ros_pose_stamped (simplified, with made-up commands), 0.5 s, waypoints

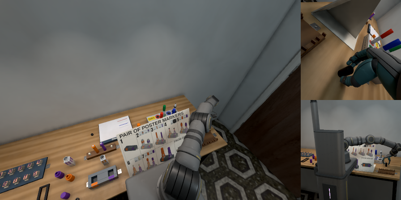R 375 -358 32, 0 0 -100, 15 99 0, 31, tips 13 17 105, 20 62 105, 6 61 105. Base. Camera 16 127 763, 67 -27 -69, -38 -93 0
pose: {position: {x: 0.3752, y: -0.3578, z: 0.0325}, orientation: {x: 0.073, y: 0.997, z: -0.001, w: 0.001}}
gripper: {position: 0.0314}
thumb: {thumb_x: 0.0126, thumb_y: 0.0174, thumb_z: 0.1045}
index: {index_x: 0.0197, index_y: 0.0617, index_z: 0.1054}
middle: {middle_x: 0.0059, middle_y: 0.0611, middle_z: 0.1053}
base: {forward: 0.0000, left: 0.0000, turn_left: 0.000}

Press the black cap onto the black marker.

gripper: {position: 0.0139}
thumb: {thumb_x: 0.0127, thumb_y: 0.0265, thumb_z: 0.1045}
index: {index_x: 0.0197, index_y: 0.0522, index_z: 0.1055}
middle: {middle_x: 0.0053, middle_y: 0.0516, middle_z: 0.1054}
base: {forward: 0.0000, left: -0.0001, turn_left: 0.000}
